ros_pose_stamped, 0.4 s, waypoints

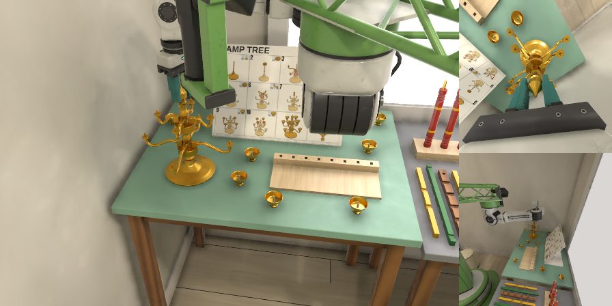R 805 103 258, 0 0 -100, -38 92 0, 29. Base. Camera -120 425 765, 73 -36 -59, -47 -88 -4
pose: {position: {x: 0.8049, y: 0.1032, z: 0.2585}, orientation: {x: -0.195, y: 0.981, z: 0.000, w: 0.002}}
gripper: {position: 0.0290}
base: {forward: 0.0000, left: 0.0000, turn_left: 0.000}

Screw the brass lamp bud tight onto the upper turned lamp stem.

pose: {position: {x: 0.8052, y: 0.1028, z: 0.2561}, orientation: {x: 0.244, y: 0.970, z: -0.001, w: 0.001}}
gripper: {position: 0.0000}
